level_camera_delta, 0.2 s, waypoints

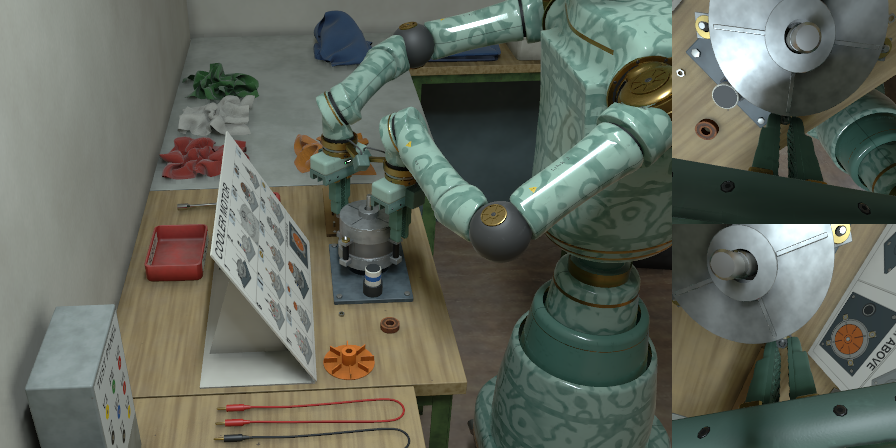R 1 832 1392, 0 100 -1, -74 -1 -67, 9. L 113 832 1291, -1 100 1, 75 0 66, 9. Base. Camera 946, 0 53 85, 100 1 0

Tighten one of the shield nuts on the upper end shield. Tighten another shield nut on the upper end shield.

R503501501500544499497 L498500500499544501497 B500500500
